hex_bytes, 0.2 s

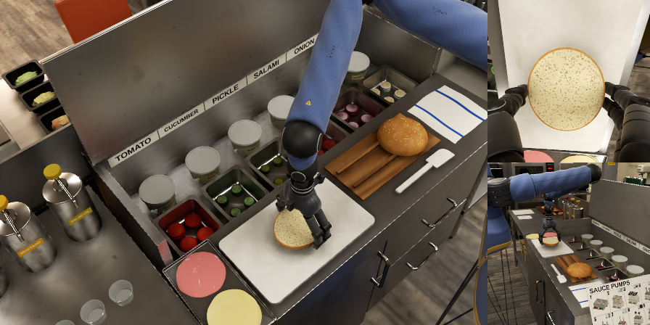R 77 1210 769, 1 100 1, 66 0 -75, 129, tips 0 -82 177, 15 69 178, -15 70 178. Base. Camera 1369, -5 77 64, 100 7 0

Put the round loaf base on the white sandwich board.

7FC7FE89D8008008003F9800800800800800800800800800800800800
